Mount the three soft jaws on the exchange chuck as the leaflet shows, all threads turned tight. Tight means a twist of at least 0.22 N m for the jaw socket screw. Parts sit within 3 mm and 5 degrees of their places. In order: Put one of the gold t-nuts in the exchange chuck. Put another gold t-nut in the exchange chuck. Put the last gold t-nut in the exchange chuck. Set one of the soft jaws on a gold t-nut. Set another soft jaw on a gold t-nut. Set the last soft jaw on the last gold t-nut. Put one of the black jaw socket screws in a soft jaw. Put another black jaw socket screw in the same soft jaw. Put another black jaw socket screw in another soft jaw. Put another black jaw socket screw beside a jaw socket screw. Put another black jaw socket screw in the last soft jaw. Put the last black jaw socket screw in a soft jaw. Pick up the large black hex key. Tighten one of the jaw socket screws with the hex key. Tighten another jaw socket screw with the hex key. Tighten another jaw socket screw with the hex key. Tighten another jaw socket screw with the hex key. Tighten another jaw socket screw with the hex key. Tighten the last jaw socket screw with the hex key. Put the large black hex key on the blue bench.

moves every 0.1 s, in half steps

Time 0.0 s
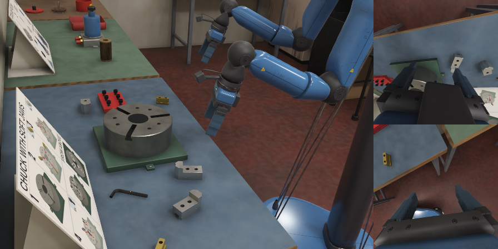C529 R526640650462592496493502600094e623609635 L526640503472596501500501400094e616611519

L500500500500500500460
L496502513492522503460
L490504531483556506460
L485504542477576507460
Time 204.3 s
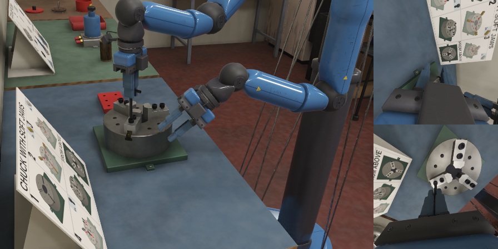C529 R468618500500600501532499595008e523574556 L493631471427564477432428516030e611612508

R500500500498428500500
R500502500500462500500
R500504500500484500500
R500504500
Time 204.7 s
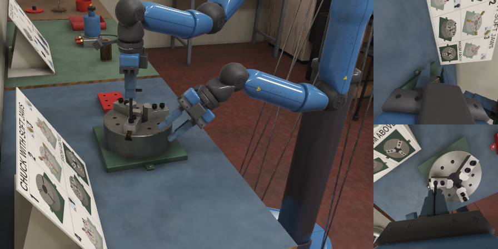C529 R468618500500600500497500600008e523574556 L493631471427564477432428516030e611612508

R502506502
R502506500
R500504500
hold
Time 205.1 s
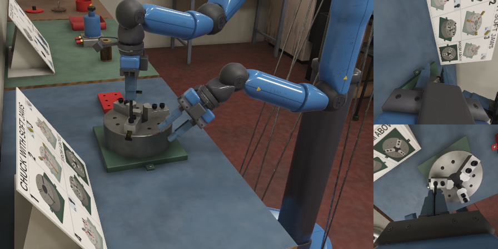C529 R468620500500600500496500600008e523575556 L493631471427564477432428516030e611612508

hold
R500500500500546500500
R502500500500594500500
R502500502500610500500
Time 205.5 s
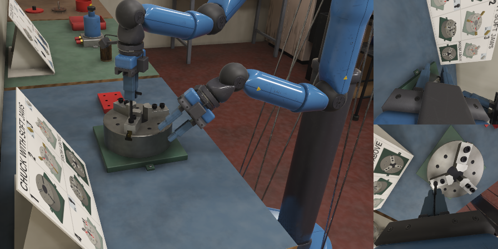C529 R468620500500600500531500595008e523575556 L493631471427564477432428516030e611612508

R502500500500610500500
R502500500500610500500
R502500500500610500500
R502500500500610498500
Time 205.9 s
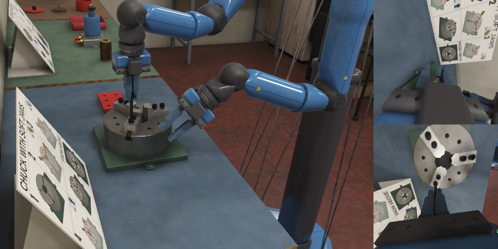C529 R469620500499600500595501530008e524575556 L493631471427564477432428516030e611612508

R502500500500610498500
R502500500500610498500
R502500500500610500500
R502500500500610500500
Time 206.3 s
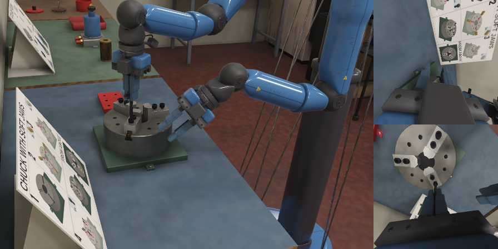C529 R469620499499600500586501449008e524575556 L493631471427564477432428516030e611612508

R502500500500610498500
R500500500500610498500
R500500500500612498500
R502500500500612500500
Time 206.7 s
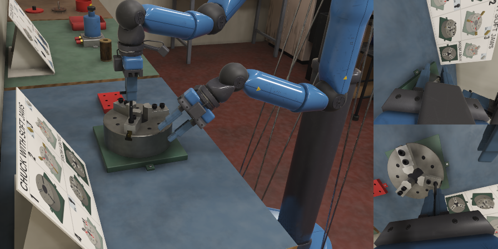C529 R469620499500600500528500404008e523574556 L493631471427564477432428516030e611612508

R502500500500610500500
R500500500500610500500
R500500500500612498500
R500500500498612500500
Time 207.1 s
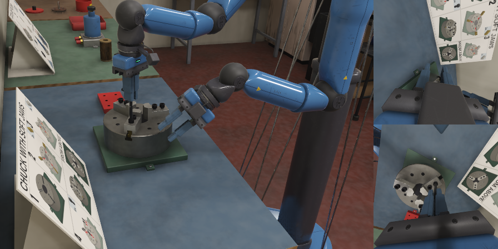C529 R468620499500600500438500422008e523574556 L493631471427564477432428516030e611612508

R500500500500602500500
R500498500500562500500
R500494500500522500500
R500488500
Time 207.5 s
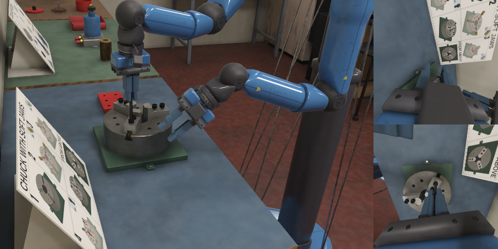C529 R468620499500600500413500451008e523574556 L493631471427564477432428516030e611612508

R500484500500492500500
R502490500498454500500
R502496500500414500500
R502500500500396500500
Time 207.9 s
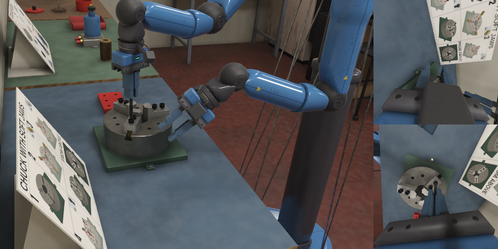C529 R469618499500600500443500418008e523574556 L493631471426564477432428516030e611612508

R502500500500392500500
R500500502500392500500
R502500502500392500500
R502500502500392500500
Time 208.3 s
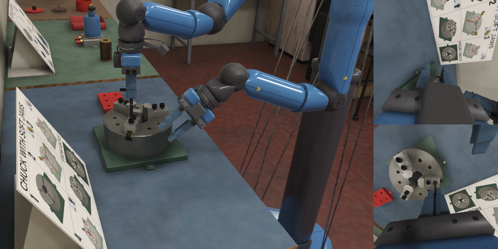C529 R469618499500600500512500401008e523574556 L493631471427564477432428516030e611612508

R502498502502392500500
R500498502502392500500
R500500500500392500500
R500500500500392500500
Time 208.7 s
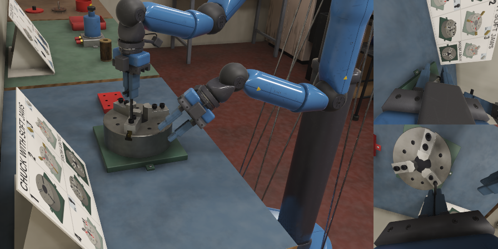C529 R469618499500600500587500450008e523574556 L493631471427564477432428516030e611612508

R500498502500392500500
R500498502500392500500
R500500502500392500500
R500500502500392500500
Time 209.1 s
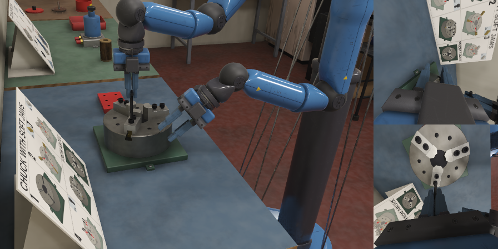C529 R469618500500600500595500530008e523574556 L493631471427564477432428516030e611612508

R500498500500392500500
R498498500500392500500
R498498500500392500500
R500500500500392500500
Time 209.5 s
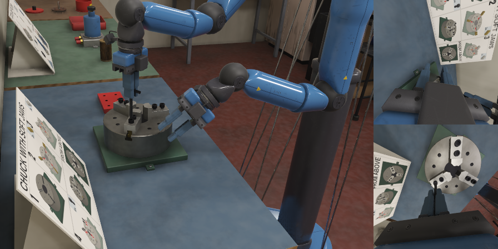C529 R468618500500600500542500591008e523574556 L493631471427564477432428516030e611612508

R500500500500398500500
R500500500498428500500
R500500500498462500500
R500502500500484500500
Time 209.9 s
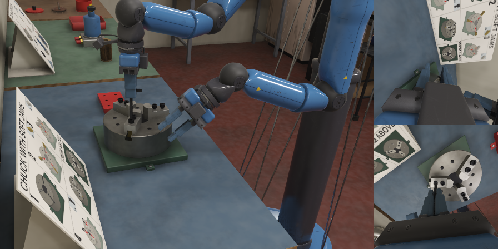C529 R468619500500600500497500600008e523574556 L493631471427564477432428516030e611612508

R500504500
R500506500
R502506500
R500504500
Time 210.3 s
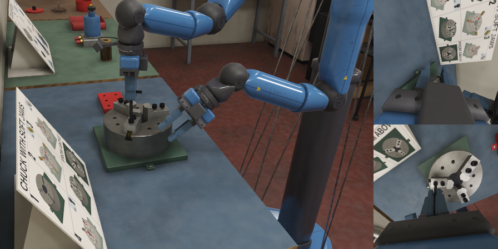C529 R468620500500600500496500600008e523574556 L493631471427564477432428516030e611612508

hold
hold
hold
R502500502500548500500
R502500502500596500500
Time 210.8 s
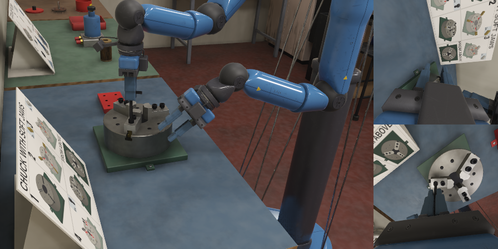C529 R468620500500600500512500599008e523574556 L493631471427564477432428516030e611612508

R502500500500610500500
R502500500500612500500
R502500500500612500500
R502500500500612500500
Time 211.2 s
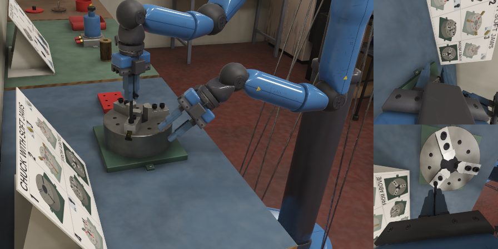C529 R468620500500600500582501557008e524575556 L493631471427564477432428516030e611612508

R502500500500612500500
R502500500500612498500
R502500500500612498500
R502500500500614498500
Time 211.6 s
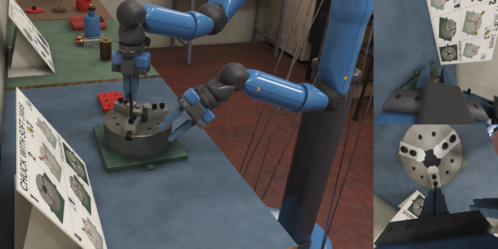C529 R469620499500600500599500485008e524575556 L493631471427564477432428516030e611612508

R502500500500612500500
R502500500500612500500
R500500498500614500500
R500500498498614498500
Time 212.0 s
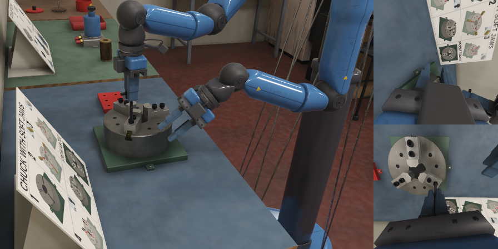C529 R469620499499600501543501410008e523574556 L493631471427564477432428516030e611612508

R500500500498612500500
R500500500498612500500
R500500498500612500500
R500500498500606500500
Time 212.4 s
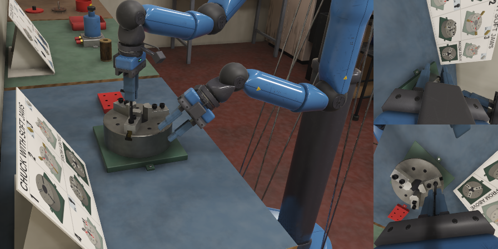C529 R468620499500600501460500408008e523574556 L493631471427564477432428516030e611612508

R500500498498566500500
R500500498498524500500
hold
hold
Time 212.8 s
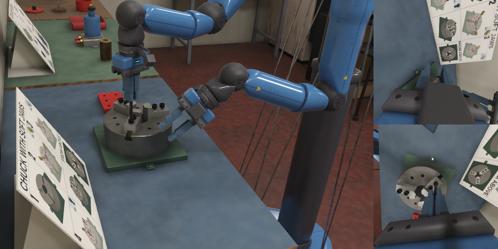C529 R468620499500600501436501423008e523574556 L493631471427564477432428516030e611612508

R500500498498484500500 L520500467502490498500
R500498498498470500500 L542502432501480496500
R500492498498476500500 L556502411501476496500
R502482498498484500500 L562500398502472498500
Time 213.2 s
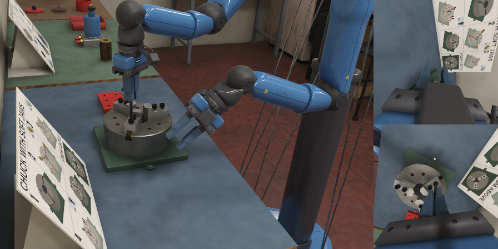C529 R468620499500600500448500415008e523574556 L501631459431566470429430507030e612612509

R503476496498466502500 L567498393500468498500
R505476495497442504500 L569498393498468500500
R511478493491428509500 L567498393498468500500
R514480486488422516500 L566500397498468500500
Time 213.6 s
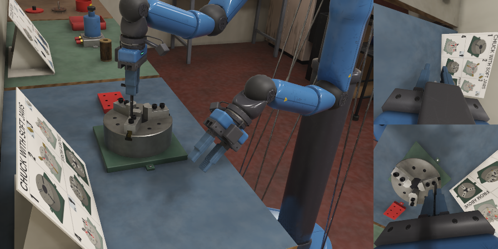C529 R470615498497600495484495401008e525576557 L516631435440566455430430491030e611612510

R516480484486422520500 L559498408496470502500
R518478484489420524500 L549498423496476502500
R520478483491422525500 L529498456498486500500
R520480481491422529500
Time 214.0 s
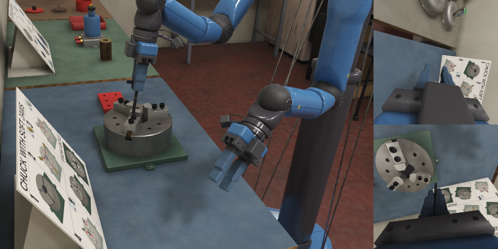C529 R474610494486597481545489411008e531584560 L526631420448565445433428480030e609612509

R518480484494422533500
R518478484496424535500 L500500500498500500500
R518478484498426536500 L500500500
R518480484501426540500
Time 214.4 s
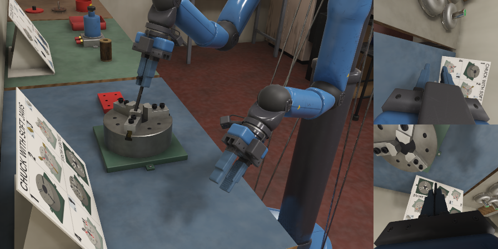C529 R477606491477592468584502446008e537590563 L526631419448564444433428480030e609612510

R518482484503428542500
R518482484505430544500
R520484483510430545500
R520492483512432547500
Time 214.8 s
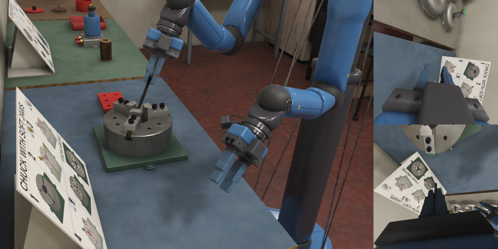C529 R482602486469584455593537504008e542595566 L526631419448564444433428480030e609612510

R520506485517434542500
R521520489524438535500
R515538494527452521500
R510548499525470505500
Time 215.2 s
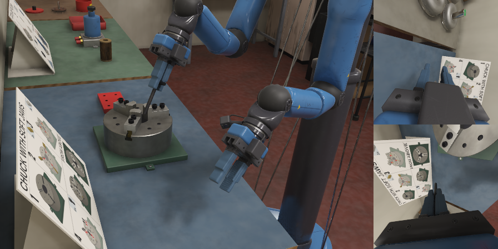C529 R486605484467582453571554546008e545597568 L526631419448564444433428480030e609612510

R506532499516486498500
R504510500506496499500
hold
hold
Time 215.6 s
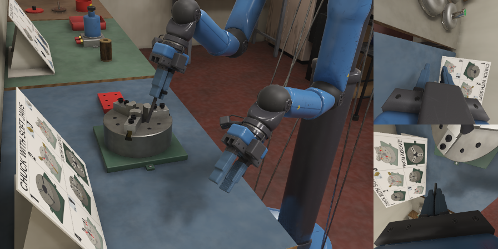C529 R487611484471586459565549558007e545596566 L526631419448564444433428480030e609612510

R500498502
B500493500
B499481500
B498468500
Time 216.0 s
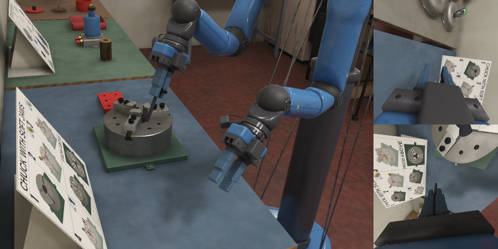C529 R486611486471587459565549558007e544596570 L525632422448564444433428480030e608612513

B498458500
B498450500
B498447500
B498448500
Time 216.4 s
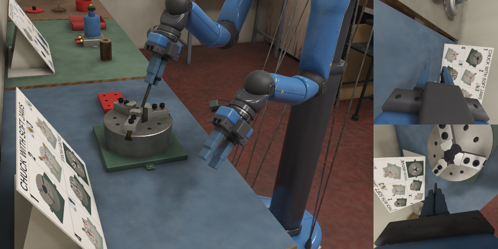C529 R480610509471586459565549557007e538596590 L520631444448564444433428481030e603612533

B498452500
B498459500
B499470500
B499482500
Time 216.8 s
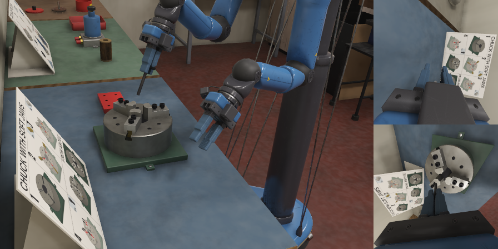C529 R476610526471586458565549557007e534596608 L515631462448564443433428481030e599612551

hold
hold
hold
hold
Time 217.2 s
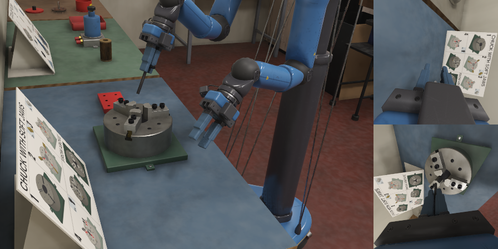C529 R476611527471586459565549558007e534596610 L515631462448564444433428480030e598612553

hold
hold
hold
hold
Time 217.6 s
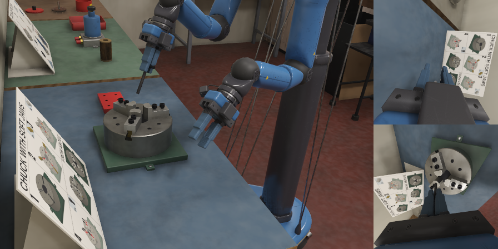C529 R475610528471586459565549557007e533596610 L515631463448564444433428481030e598612553

hold
R507504495512484503500
R513508494525466505500
R516508496529456505500
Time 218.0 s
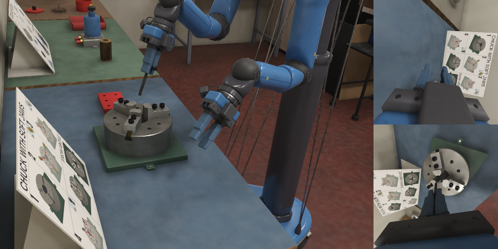C529 R477611526475590463556544570007e533594607 L515631462448564444433428480030e598612553

R516508498529454503500
R518508496528452501500
R519508494530452500500
R519508494528452499500
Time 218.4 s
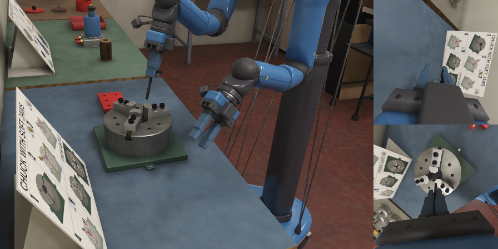C529 R481614526485596477526526593007e530588601 L515631463448564444433428480030e598612553

R518508496524452497500
R516506496520456496500
R514504496518462496500
R512504499515468494500
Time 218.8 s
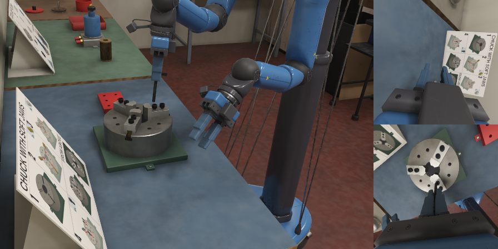C529 R484615524493599490493510599007e528582595 L515631462448564444433428480030e598612553

R510504499511472495500
R508502497509476495500
R506502499508480497500
R506500499506486497500
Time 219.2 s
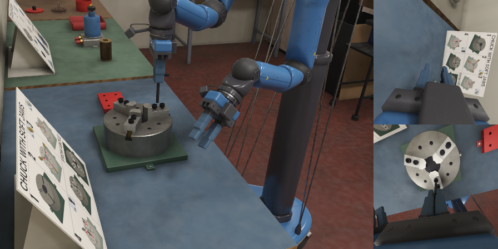C529 R486616524498600497474502597007e527579592 L515631462448564444433428480030e598612553

R504502500504490498500
R502500500502492498500
hold
R500498500502498500500
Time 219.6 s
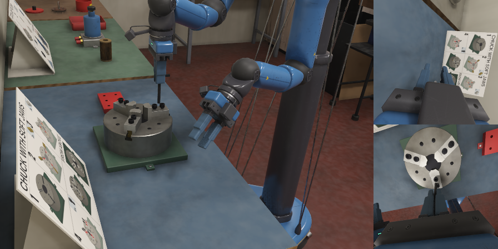C529 R487617524500600499469501595007e527578591 L515631462448564444433428480030e598612553

hold
hold
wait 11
R500498502
hold
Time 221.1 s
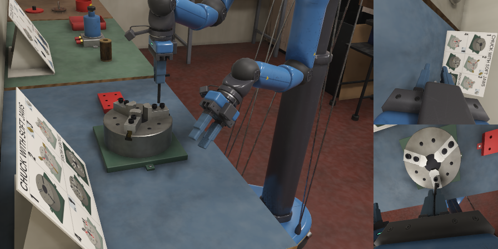C529 R487617524500600500468500595007e527577591 L515631462448564444433428480030e598612553

hold
hold
R494500499500508500500
R488502497500516500500
R486502498500520500500
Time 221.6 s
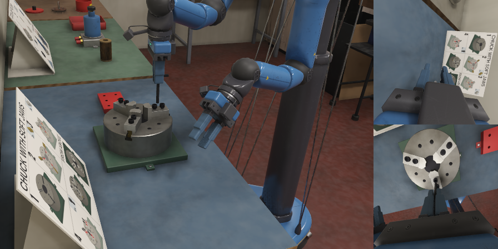C529 R485617524500600500474500597007e526576590 L515631462448564444433428480030e598612553

R488502499500518500500
R492502499500510500500
hold
R500502500
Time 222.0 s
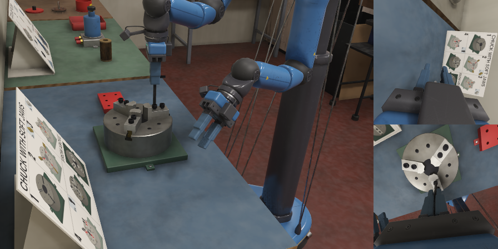C529 R483617523500600500482500598007e525575590 L515631462448564444433428480030e598612553

R502504500
R502506502
R500508500
R500508500
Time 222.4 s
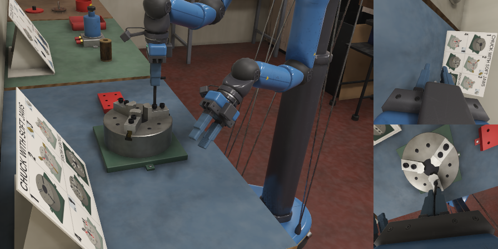C529 R483619523500600500482500598007e525576590 L515631462448564444433428480030e598612553

R500506502
hold
hold
hold
hold
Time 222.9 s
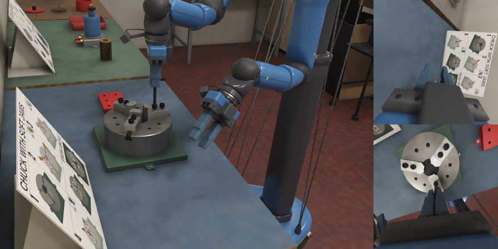C529 R483620523500600500482500598007e525576590 L515631462448564444433428480030e598612553

R500498500500548500500
R500498502500596500500
R500498502502612500500
R500498502502614500500
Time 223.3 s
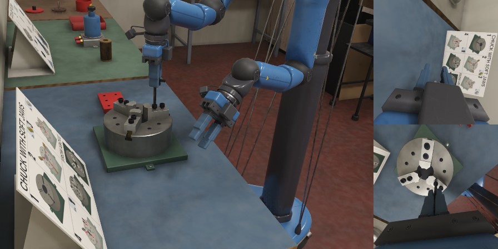C529 R483620524500600500539500592007e525576590 L515631462448564444433428480030e598612553

R500498502500614500500
R502498502500612500500
R502498502500612500500
R502498502500614500500
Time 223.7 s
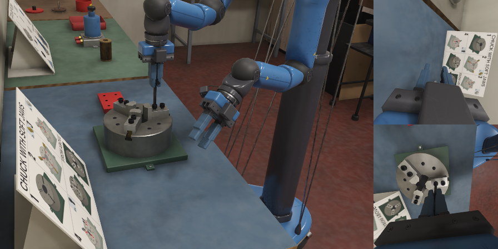C529 R484620524500600500595500530007e525576591 L515631462448564444433428480030e598612553

R502498502500614500500
R502498502502612498500
R502498500500612498500
R500498500500614500500
